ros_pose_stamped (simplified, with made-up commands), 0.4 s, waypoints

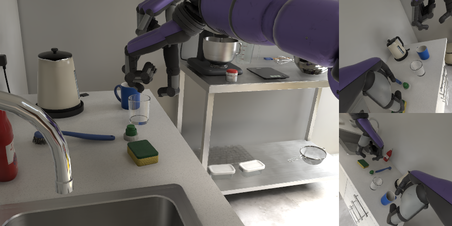R 649 -593 236, 3 1 -100, 94 34 3, 23, tips 29 47 196, 29 117 198, 11 76 129, -17 70 116, -37 68 104. L 749 -253 167, 4 -3 -100, -81 59 -5, 24, tips 29 -47 195, 29 -117 198, 11 -76 130, -17 -70 116, -37 -68 104. Camera 964 671 491, -27 -89 -38, -96 27 4
right_pose: {position: {x: 0.6494, y: -0.5934, z: 0.2357}, orientation: {x: 0.573, y: 0.819, z: 0.014, w: 0.010}}
right_gripper: {position: 0.0229}
right_thumb: {thumb_x: 0.0288, thumb_y: 0.0475, thumb_z: 0.1957}
right_index: {index_x: 0.0294, index_y: 0.1169, index_z: 0.1982}
right_middle: {middle_x: 0.0110, middle_y: 0.0762, middle_z: 0.1295}
right_ring: {ring_x: -0.0171, ring_y: 0.0703, ring_z: 0.1160}
right_little: {little_x: -0.0373, little_y: 0.0683, little_z: 0.1043}
left_pose: {position: {x: 0.7494, y: -0.2534, z: 0.1671}, orientation: {x: -0.455, y: 0.890, z: -0.023, w: 0.010}}
left_gripper: {position: 0.0237}
left_thumb: {thumb_x: 0.0293, thumb_y: -0.0469, thumb_z: 0.1953}
left_index: {index_x: 0.0289, index_y: -0.1171, index_z: 0.1978}
left_middle: {middle_x: 0.0113, middle_y: -0.0763, middle_z: 0.1299}
left_ring: {ring_x: -0.0172, ring_y: -0.0703, ring_z: 0.1158}
left_little: {little_x: -0.0373, little_y: -0.0683, little_z: 0.1039}

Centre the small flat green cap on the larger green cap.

right_pose: {position: {x: 0.6490, y: -0.5934, z: 0.2349}, orientation: {x: 0.573, y: 0.819, z: 0.014, w: 0.010}}
right_gripper: {position: 0.0232}
right_thumb: {thumb_x: 0.0289, thumb_y: 0.0480, thumb_z: 0.1957}
right_index: {index_x: 0.0294, index_y: 0.1159, index_z: 0.1981}
right_middle: {middle_x: 0.0110, middle_y: 0.0763, middle_z: 0.1297}
right_ring: {ring_x: -0.0172, ring_y: 0.0704, ring_z: 0.1155}
right_little: {little_x: -0.0372, little_y: 0.0686, little_z: 0.1041}
left_pose: {position: {x: 0.7482, y: -0.2531, z: 0.1666}, orientation: {x: -0.453, y: 0.891, z: -0.015, w: 0.007}}
left_gripper: {position: 0.0239}
left_thumb: {thumb_x: 0.0294, thumb_y: -0.0470, thumb_z: 0.1953}
left_index: {index_x: 0.0291, index_y: -0.1160, index_z: 0.1976}
left_middle: {middle_x: 0.0113, middle_y: -0.0765, middle_z: 0.1302}
left_ring: {ring_x: -0.0172, ring_y: -0.0700, ring_z: 0.1159}
left_little: {little_x: -0.0369, little_y: -0.0683, little_z: 0.1040}
